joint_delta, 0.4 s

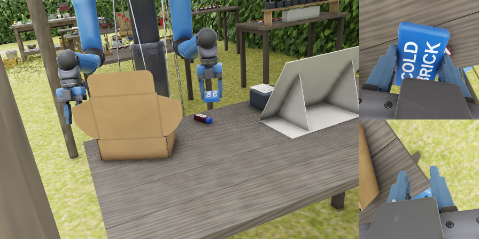R joints -3 -1 109 -1 -89 2, 491 -194 116, 31 1 -95, 2 -100 0, 31. L joints 21 -12 123 -1 -109 -25, 333 318 122, 1 2 -100, -6 -100 -2, 60. Torso joints 768. Base. Camera 1539 328 536, -91 -11 -39, -8 99 -11

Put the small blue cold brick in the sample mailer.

R501500500501500499500 L289557445507497719496 B500500500
